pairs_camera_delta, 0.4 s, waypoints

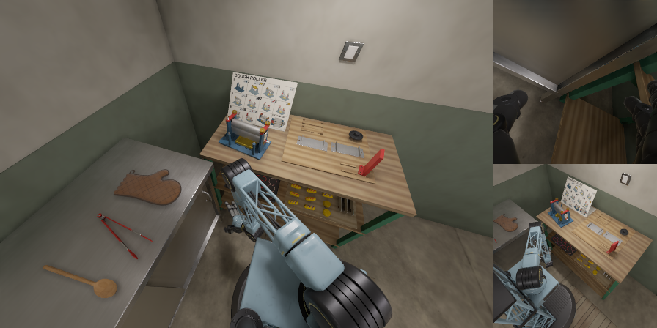R -136 387 1179, -68 -7 73, 13 -99 2, 146, tips 0 -83 174, 30 109 169, 0 86 176, -30 110 168. Base. Head 17 52. Camera 1599, 1 -62 -79

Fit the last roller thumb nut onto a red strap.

position x=+0 y=-1 z=+80 rotation rx=-0.1 ry=+0.2 rz=-0.1 grip=+7 thumb thumb_x=+0 thumb_y=-6 thumb_z=-1 index index_x=+0 index_y=-1 index_z=+0 middle middle_x=+0 middle_y=+4 middle_z=+0 ring ring_x=+0 ring_y=-1 ring_z=+0 | base forward=+0 left=+0 turn_left=+0.0 | head pan=-0.1 tilt=+0.0
